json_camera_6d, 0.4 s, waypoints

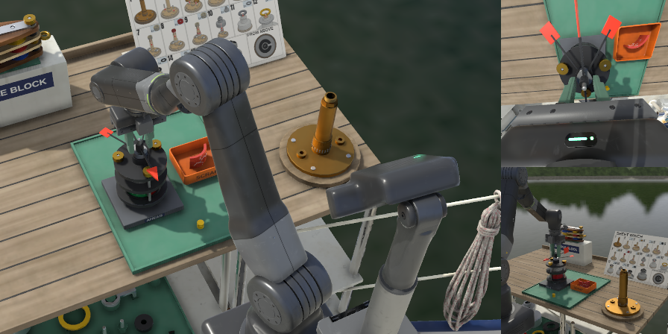R -245 -50 1849, -7 65 76, 89 -30 34, 32. Base. Camera 1580, 6 -65 -76
{"arm": {"position": [-0.245, -0.050, 1.849], "rotation": [-0.449, -0.700, 0.555, 0.891, -0.304, 0.337], "gripper": 0.032}, "base": [0.000, 0.000, 0.000]}

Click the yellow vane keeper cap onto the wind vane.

{"arm": {"position": [-0.242, -0.073, 1.820], "rotation": [-0.449, -0.701, 0.554, 0.891, -0.304, 0.337], "gripper": 0.032}, "base": [0.000, 0.000, 0.000]}
